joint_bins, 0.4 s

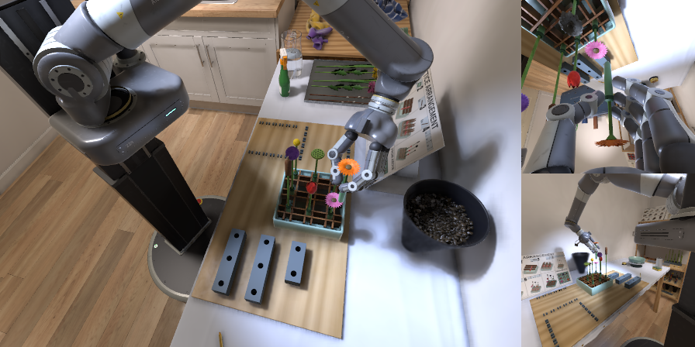R joints -51 62 -23 72 -39 89 27, 589 232 295, -1 -66 -75, 98 -15 12, 14, tips 0 -18 176, 30 15 178, 0 19 179, -30 14 178. Torso joints 927. Base. Camera 682 -148 835, -42 42 -80, 79 60 -10

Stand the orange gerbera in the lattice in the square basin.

118 163 131 63 114 159 105 18 128 128 128 128 128 128 128 128 128 128 128 128 128 128 128 128
